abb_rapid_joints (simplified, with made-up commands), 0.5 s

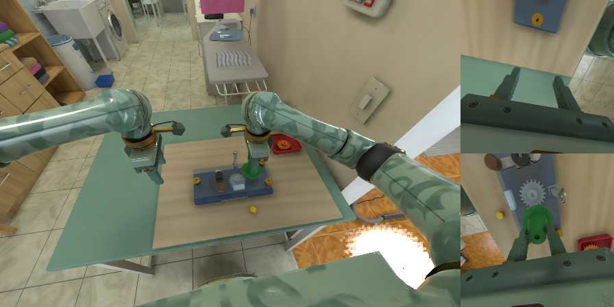R joints 58 31 -60 106 110 -134 23, 443 -145 151, 1 -1 -100, 100 -3 1, 32. L joints 86 36 -89 109 117 -108 15, 432 137 192, -1 0 -100, -100 3 1, 60. Torso joints 373. Base. Head -10 51. Camera 129 -14 604, 62 -11 -78, -18 -98 0
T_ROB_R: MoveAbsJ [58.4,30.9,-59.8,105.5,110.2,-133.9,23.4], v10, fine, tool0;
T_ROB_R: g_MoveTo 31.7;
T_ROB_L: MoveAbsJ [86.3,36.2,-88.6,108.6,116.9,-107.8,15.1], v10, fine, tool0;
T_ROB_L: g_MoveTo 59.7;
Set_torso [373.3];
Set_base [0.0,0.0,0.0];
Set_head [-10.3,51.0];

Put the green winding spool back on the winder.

T_ROB_R: MoveAbsJ [55.8,30.2,-58.5,104.9,107.7,-133.7,21.9], v30, fine, tool0;
T_ROB_R: g_MoveTo 25.8;
T_ROB_L: MoveAbsJ [86.5,36.3,-88.6,108.7,117.1,-107.9,15.2], v10, fine, tool0;
Set_torso [372.1];
Set_base [-0.1,-0.1,0.0];
